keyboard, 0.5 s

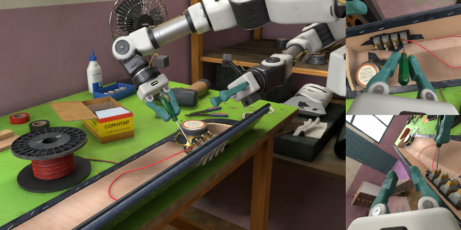R 103 254 786, -76 13 -63, -46 58 67, 22. L -14 296 810, 54 71 -45, -81 28 -52, 11. Camera 423, -1 35 94, 100 3 0

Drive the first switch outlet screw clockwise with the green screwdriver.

L> a1 r1 s2 i22 e29 l18 x11
